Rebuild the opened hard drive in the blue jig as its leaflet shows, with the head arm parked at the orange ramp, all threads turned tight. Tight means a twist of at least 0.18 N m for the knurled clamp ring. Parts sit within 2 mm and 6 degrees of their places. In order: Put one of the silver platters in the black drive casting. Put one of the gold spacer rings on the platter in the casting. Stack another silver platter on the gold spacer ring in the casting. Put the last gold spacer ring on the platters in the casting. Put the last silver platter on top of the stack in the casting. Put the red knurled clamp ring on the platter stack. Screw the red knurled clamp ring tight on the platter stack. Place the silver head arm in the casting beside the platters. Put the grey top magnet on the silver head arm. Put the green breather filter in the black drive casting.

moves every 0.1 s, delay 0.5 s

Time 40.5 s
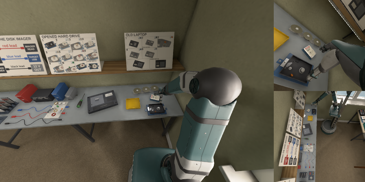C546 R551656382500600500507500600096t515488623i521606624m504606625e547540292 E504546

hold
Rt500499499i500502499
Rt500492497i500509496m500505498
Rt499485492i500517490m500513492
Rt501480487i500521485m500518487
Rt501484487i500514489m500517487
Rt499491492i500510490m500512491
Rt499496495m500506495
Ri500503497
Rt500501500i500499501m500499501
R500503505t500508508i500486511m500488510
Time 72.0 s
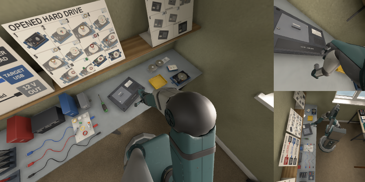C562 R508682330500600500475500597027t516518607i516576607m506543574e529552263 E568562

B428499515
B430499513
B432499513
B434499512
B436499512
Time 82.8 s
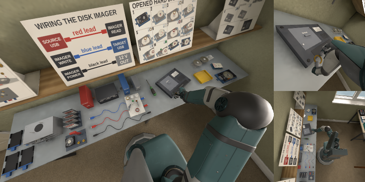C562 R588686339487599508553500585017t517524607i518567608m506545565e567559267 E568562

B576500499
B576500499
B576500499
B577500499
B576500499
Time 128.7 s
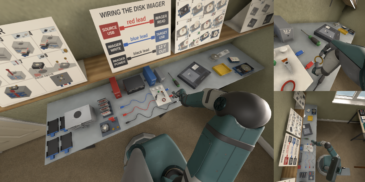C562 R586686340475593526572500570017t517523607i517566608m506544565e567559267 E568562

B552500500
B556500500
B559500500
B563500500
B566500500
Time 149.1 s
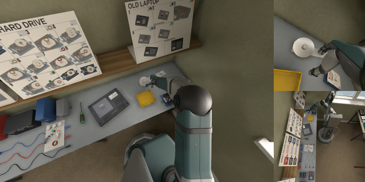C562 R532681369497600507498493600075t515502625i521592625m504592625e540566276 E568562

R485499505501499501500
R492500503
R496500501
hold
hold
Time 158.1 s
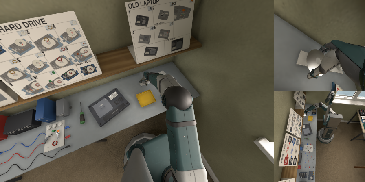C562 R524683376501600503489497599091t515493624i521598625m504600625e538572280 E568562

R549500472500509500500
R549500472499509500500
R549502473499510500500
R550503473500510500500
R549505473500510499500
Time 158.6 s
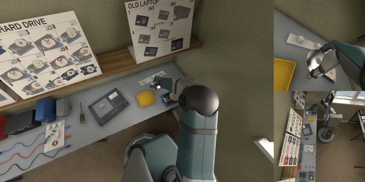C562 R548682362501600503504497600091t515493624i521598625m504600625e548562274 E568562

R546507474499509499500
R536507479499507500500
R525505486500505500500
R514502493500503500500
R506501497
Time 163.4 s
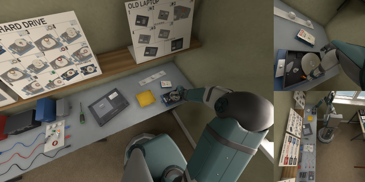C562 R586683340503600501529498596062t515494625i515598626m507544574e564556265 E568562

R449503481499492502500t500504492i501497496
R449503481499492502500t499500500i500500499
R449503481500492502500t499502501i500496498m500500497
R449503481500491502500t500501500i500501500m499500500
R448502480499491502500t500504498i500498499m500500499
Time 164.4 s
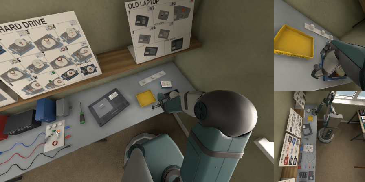C562 R540685321497600502505498600028t516517608i516577608m506543573e542550263 E568562

R450505480499489502500
R456505483499491502500
R467504488500494502500
R480502492500496502500
R490501496
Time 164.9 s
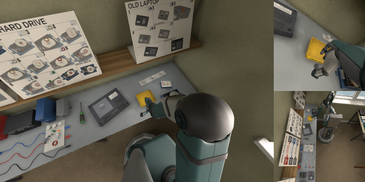C562 R514686311493600500486500599028t516517607i516576607m506543574e529549260 E568562

hold
hold
hold
B498500500
B494500500
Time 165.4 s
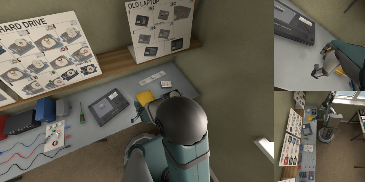C562 R498688304491600498474500596028t516517607i516576607m506543574e521551259 E568562

B487500500
B480500500
B472500499
B466500499
B459500499
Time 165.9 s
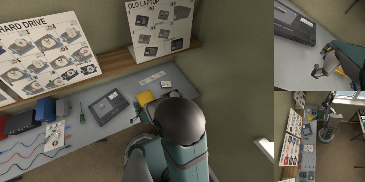C562 R497688304491600498474500596028t516517607i516576607m506543574e520551259 E568562

B453500500
B448500499
B443500499
B439500499
B435500499
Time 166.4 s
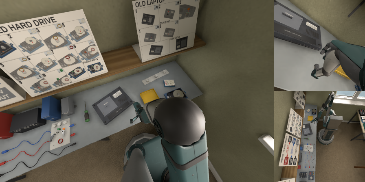C562 R497688304491600498474500596028t516517607i516576607m506543574e521551259 E568562

B432500499
B429500499
B427500499
B425500499
B425500499
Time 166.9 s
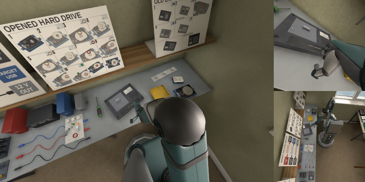C562 R497688304491600498474500596028t516517607i516576607m506543574e518551258 E568562

B425500499
B426500498
B428500498
B431500499
B433500499
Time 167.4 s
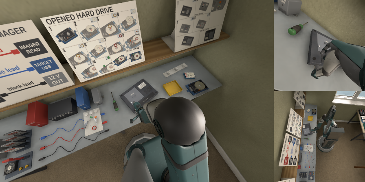C562 R497688304491600498474500596028t516517607i516576607m506543574e518551258 E568562

B437500499
B441500499
B446500499
B451500499
B456500499
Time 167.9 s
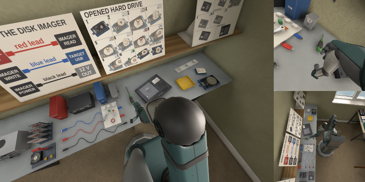C562 R497688304491600498474500596028t516517607i516576607m506543574e521551259 E568562

B462500500
B469500500
B476500500
B483500500
B491500500
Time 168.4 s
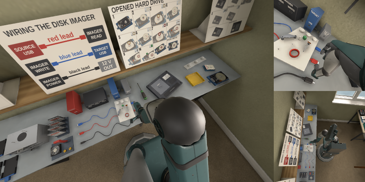C562 R497688304491600498474500596028t516517607i516576607m506543574e519551258 E568562

hold
hold
hold
hold
hold
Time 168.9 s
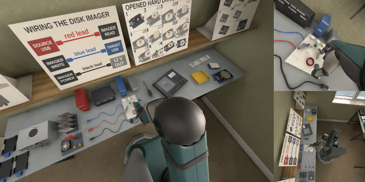C562 R497688304491600498474500596028t516517607i516576607m506543574e522551259 E568562

hold
R499504499
R497509497500499500500
R495514496
R495518496500498500500
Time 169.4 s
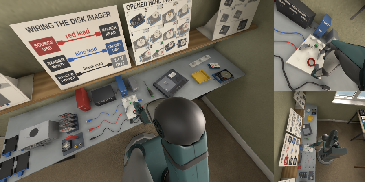C562 R497688304491600498474500596028t516517607i516576607m506543574e521551259 E568562

R496517498
R498514498
R499510499
R500507499
hold
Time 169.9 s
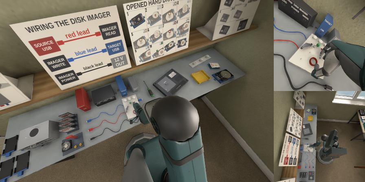C562 R496693303491600498472500596028t516517607i516576607m506543574e518555263 E568562

hold
hold
Rt501505500i501495500
hold
Ri501495500
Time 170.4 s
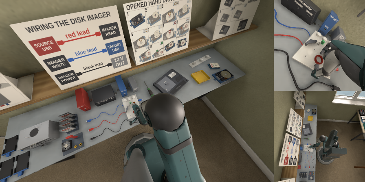C562 R495699302491600497471500596028t516517607i516576607m506543574e517559266 E568562

Rt500502500i500495501
Rt500502500i500495501
Ri500495500
R500500500t501503500i500499500
Rt500501499i500498499
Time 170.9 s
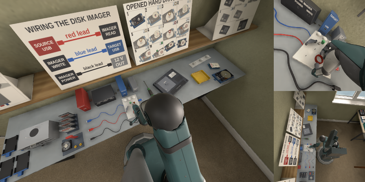C562 R495699302491600498471500596021t517521607i517571607m506543574e516559266 E568562

Rt500502499i501497498m500500497
hold
Rt500503499i501496499m500500497
Rt500502499m500500497
Rt500501499i500497499m500500497
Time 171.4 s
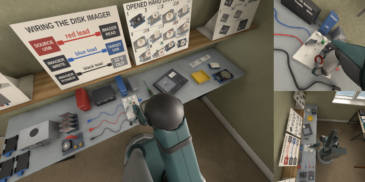C562 R495699302491600498471500596017t517523606i517567608m506543574e516559266 E568562

Rm500500497
hold
R500498500
R500493500
R501487500
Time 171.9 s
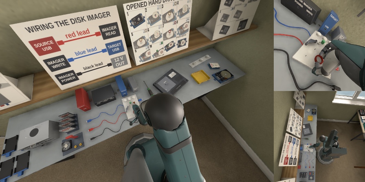C562 R495699302491600498471500596017t517524607i518567608m506544569e516559266 E568562

R502480500
R509478503499503500500
R521479508499506500500
R534482514500509500500
R545484518500512500500
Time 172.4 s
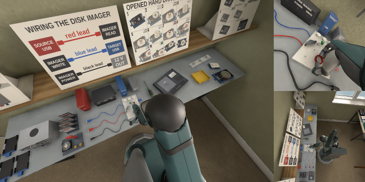C562 R495696302491600498471499596017t517524606i517567608m506544567e517557264 E568562

R551489520500514500500
R554493522500515500500
R556497522500515500500
R557499522500514499500t500502499i501496499
R557500522500514499500
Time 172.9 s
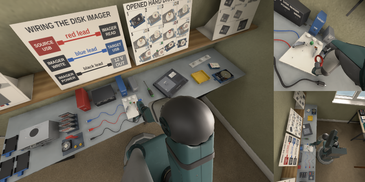C562 R508686307490600498484500599017t517524606i517567608m506544567e527548259 E568562

R557500522500513499500t500503499i501495499m500501498
R557500522500513499500
R558500522501513499500
R557501521501512500500m500500499
R557502521500511499500
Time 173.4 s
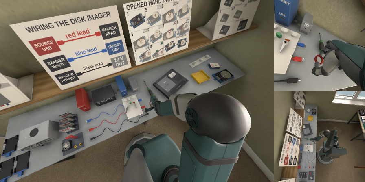C562 R535684319490599501510500599017t517524607i518567608m506544567e542548261 E568562

R557503521500511499500
R555505520500510500500
R548505517501508500500
R536504513501506499500
R523503507
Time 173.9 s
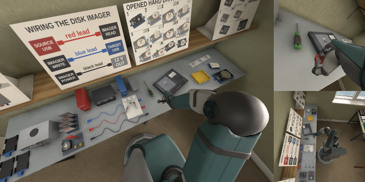C562 R563684331490600503532500595017t517524607i518567608m506544565e555552264 E568562

R511501503t499502498i500496498
R504500500500501500500t499501499i500497499m500500501
Rm500500502
hold
B501500500
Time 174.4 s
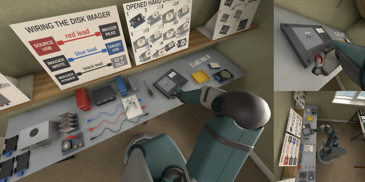C562 R583686339491600504544500590017t517524607i518567608m506544565e564558267 E568562

B506500500
B513500500
R501501500 B520500500
B527500501
Rm500499501 B534500501
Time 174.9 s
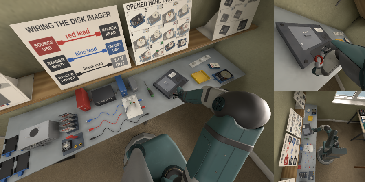C562 R584686339491600504544500590017t517524607i517567608m506544567e565558267 E568562

B540500501
B546500501
B551500501
B556500501
B560500501
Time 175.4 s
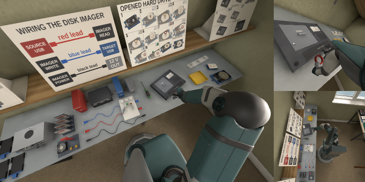C562 R585686339491600504544500590017t517524607i517567608m506544567e566558267 E568562

B565500502
B568500502
B571500502
B572500501
B574500502
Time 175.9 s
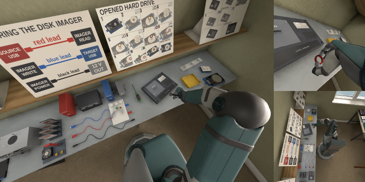C562 R585686339491600504544500590016t517524607i517567608m506543568e565558267 E568562

B575500502
B575500502
B574500501
B573500501
B571500502
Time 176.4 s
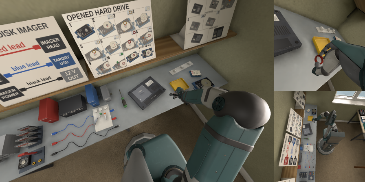C562 R584686339491600504544500590016t517524607i517567608m506543568e561558265 E568562

B569500502
B566500502
B561500501
B557500501
B551500501
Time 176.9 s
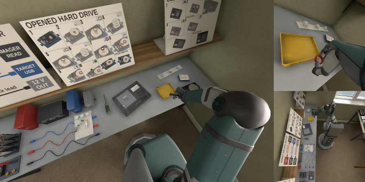C562 R584686339491600504544500590016t517524607i517567608m506543568e562558266 E568562

B547500501
B541500501
B535500501
B528500500
B521500500
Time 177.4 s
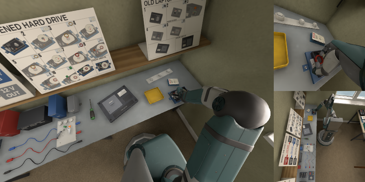C562 R584686339491600504544500590016t517524607i517567608m506543568e565558267 E568562

B514500500
B508500500
hold
hold
hold
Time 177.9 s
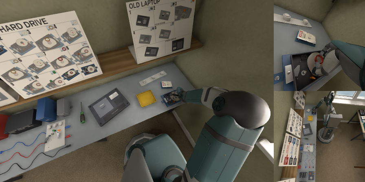C562 R584686339491600504544500590016t517524607i517567608m506543568e564558267 E568562

R500502499
R501505499
R502509498499500500500
R502511497
R502511498
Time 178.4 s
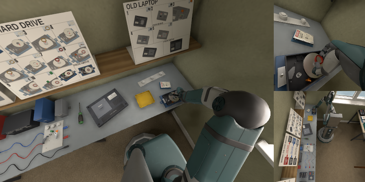C562 R584686339491600504544500590016t517524607i517567608m506543568e565558267 E568562

R501510498
R500507499
R500505499
hold
hold
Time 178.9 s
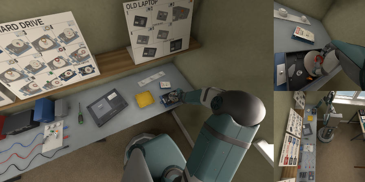C562 R585691338491600503545501590016t517524607i517567608m506543568e566561269 E568562

hold
Ri501498499
Rt499500500i500499500
Rt500498500i500502500
Rt499495501i499504500
Rt498489503i498512500m500500502
Rt498489505i498516505m500500504
Rt499493504i499510505m500500505
Ri500503503
